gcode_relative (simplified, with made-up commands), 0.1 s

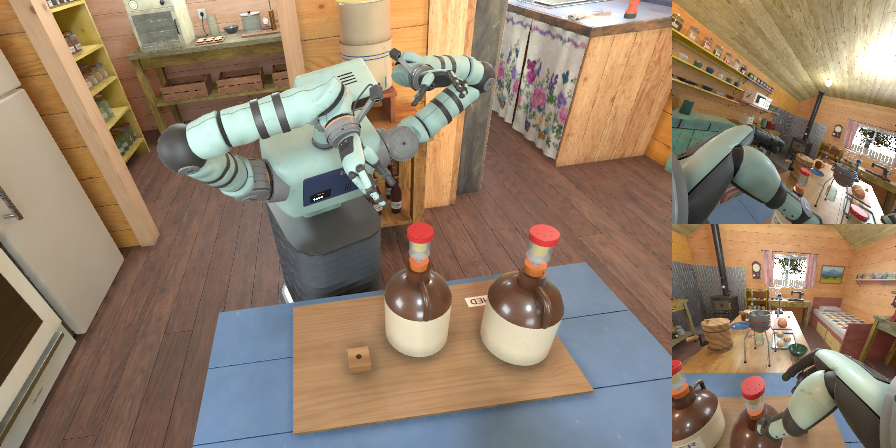R 579 -56 334, 44 49 -75, 74 -68 -1, 36, tips 12 6 105, 13 73 105, 5 37 62. L 398 178 395, 72 -64 -25, -69 -66 -29, 81, tips 13 10 103, 18 -89 104, 3 -89 105. Camera 1067 -333 693, -75 27 -60, 41 91 -10

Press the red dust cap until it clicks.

T1 G91 G1 X-1.2 Y-1.1 Z0.2 A0.0 B0.0 C0.0 S36.4
